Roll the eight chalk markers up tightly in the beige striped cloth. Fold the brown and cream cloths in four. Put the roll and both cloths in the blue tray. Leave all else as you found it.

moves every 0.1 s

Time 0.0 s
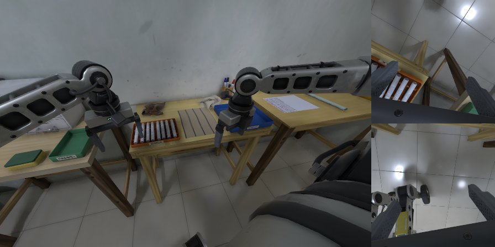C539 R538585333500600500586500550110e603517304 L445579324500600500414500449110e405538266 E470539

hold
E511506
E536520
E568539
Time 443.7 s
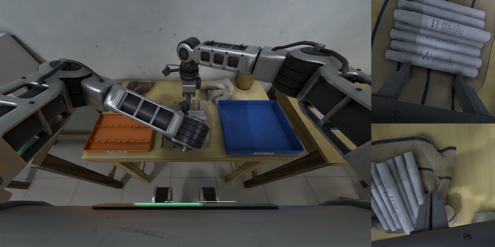C556 R502601344500599489501511599002e560538308 L503607309500589545600500500072e436544307 E500556

R500496498 L500500503
R500497498499500500500 L500500503
R500497497499500500500 L500500503
R500497497 L500500503
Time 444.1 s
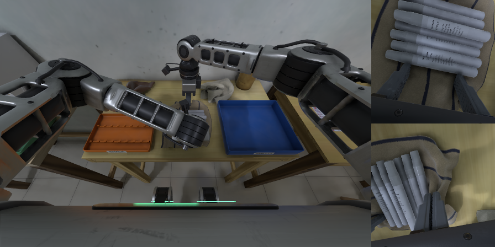C556 R502600343500599487501513599002e561538308 L503607310500589545600500500072e436544307 E500556

R500498499499500500500
hold
hold
hold
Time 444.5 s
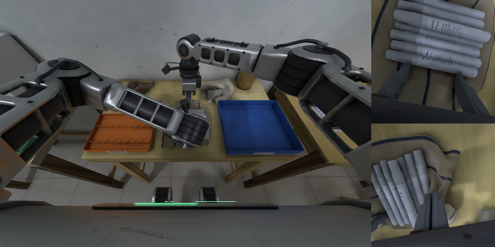C556 R502599343500599486500514599002e561537308 L503607310500589545600500500072e436544307 E500556

R500503503 L500501500498500500500
R500505506 L500501499496500500500
R500506507 L500500499496500500500
R500506507 L500500499496500500500
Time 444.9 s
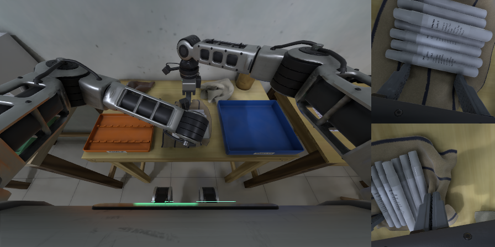C556 R502601345500599486501514599002e559538308 L503607310500591542600500500072e435544307 E500556

R500506507 L500500500496500500500
R500506507 L500500500496500500500
R500506506 L500500500496500500500
R500507506 L500500500495500500500
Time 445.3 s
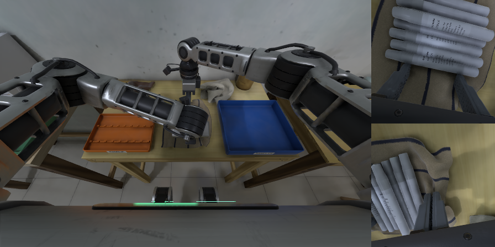C556 R502604347500599486501514599002e556539308 L503607310500593536600500500072e434544307 E500556

R500508506 L500501500494500500500
R500508505 L500501500494500500500
R500506504 L500500500495500500500
R500504504 L500500500496500500500
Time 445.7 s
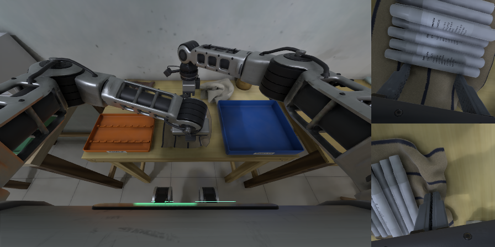C556 R502607350500599486500514599002e554541308 L503608310500596528600500500072e433544307 E500556

R500503503 L500500500497500500500
R500502502 L500500501
R500500502 L500500501
R500500502 L500500502
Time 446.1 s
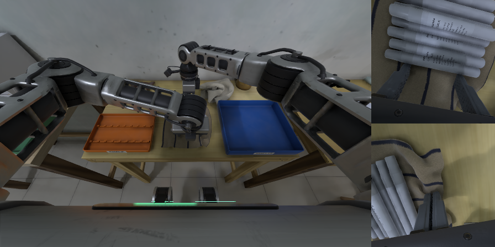C556 R502608351500599486500514599002e552541308 L503608310500597525600500500072e432544307 E500556

R500500502 L500500504
L500500504
R499500501 L500500505
R499500501 L500500505
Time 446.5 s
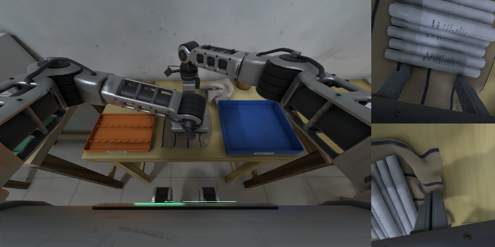C556 R502608351500599486501514599002e552541308 L503608312500597526600500500072e432543307 E500556

R500500502 L500500506
L500500506
L500500507
L500500508
